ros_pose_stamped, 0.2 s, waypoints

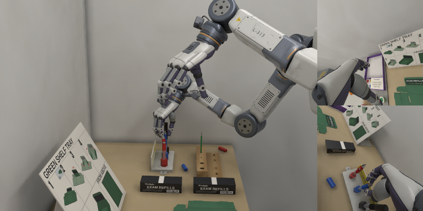R 401 -611 126, -1 -2 -100, 99 17 -1, 20, tips 15 29 124, 24 64 126, 6 64 125, -10 40 66, -21 39 60. L 625 -8 452, 0 0 -100, -100 0 0, 96, tips 15 12 123, 21 -106 124, 4 -106 125, -13 -107 122, -28 -104 102. Base. Camera 1090 915 718, -38 -88 -27, -92 40 0
right_pose: {position: {x: 0.4009, y: -0.6106, z: 0.1260}, orientation: {x: 0.645, y: 0.764, z: -0.009, w: 0.002}}
right_gripper: {position: 0.0201}
right_thumb: {thumb_x: 0.0148, thumb_y: 0.0292, thumb_z: 0.1243}
right_index: {index_x: 0.0239, index_y: 0.0643, index_z: 0.1256}
right_middle: {middle_x: 0.0058, middle_y: 0.0645, middle_z: 0.1254}
right_ring: {ring_x: -0.0099, ring_y: 0.0403, ring_z: 0.0662}
right_little: {little_x: -0.0211, little_y: 0.0388, little_z: 0.0596}
left_pose: {position: {x: 0.6248, y: -0.0084, z: 0.4518}, orientation: {x: 0.707, y: -0.707, z: 0.000, w: 0.000}}
left_gripper: {position: 0.0960}
left_thumb: {thumb_x: 0.0151, thumb_y: 0.0120, thumb_z: 0.1231}
left_index: {index_x: 0.0211, index_y: -0.1057, index_z: 0.1242}
left_middle: {middle_x: 0.0040, middle_y: -0.1062, middle_z: 0.1253}
left_ring: {ring_x: -0.0125, ring_y: -0.1069, ring_z: 0.1216}
left_little: {little_x: -0.0281, little_y: -0.1044, little_z: 0.1022}
base: {forward: 0.0000, left: 0.0000, turn_left: 0.000}

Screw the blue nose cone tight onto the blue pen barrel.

right_pose: {position: {x: 0.4017, y: -0.6111, z: 0.1269}, orientation: {x: 0.393, y: 0.920, z: -0.004, w: 0.000}}
right_gripper: {position: 0.0204}
right_thumb: {thumb_x: 0.0152, thumb_y: 0.0285, thumb_z: 0.1248}
right_index: {index_x: 0.0239, index_y: 0.0646, index_z: 0.1256}
right_middle: {middle_x: 0.0058, middle_y: 0.0644, middle_z: 0.1254}
right_ring: {ring_x: -0.0099, ring_y: 0.0404, ring_z: 0.0662}
right_little: {little_x: -0.0208, little_y: 0.0387, little_z: 0.0596}
left_pose: {position: {x: 0.6250, y: -0.0084, z: 0.4516}, orientation: {x: 0.707, y: -0.707, z: 0.000, w: 0.000}}
base: {forward: 0.0000, left: 0.0001, turn_left: 0.000}
